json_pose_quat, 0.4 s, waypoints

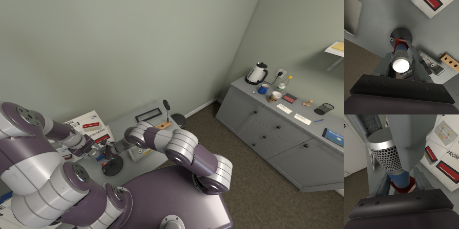R 355 354 198, 0 90 -44, 100 -1 -1, 62. L 355 351 281, 0 -1 -100, 67 -74 1, 57. Base. Camera 14 -17 924, 59 -16 -79, -27 -96 0
{"right": {"position": [0.355, 0.354, 0.198], "rotation": [0.375, -0.603, -0.597, -0.373], "gripper": 0.062}, "left": {"position": [0.355, 0.351, 0.281], "rotation": [0.003, 0.933, 0.359, 0.000], "gripper": 0.057}, "base": [0.000, 0.000, 0.000]}

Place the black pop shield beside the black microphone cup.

{"right": {"position": [0.355, 0.300, 0.223], "rotation": [0.372, -0.604, -0.597, -0.374]}, "left": {"position": [0.357, 0.346, 0.337], "rotation": [0.010, 0.925, 0.380, -0.002]}}
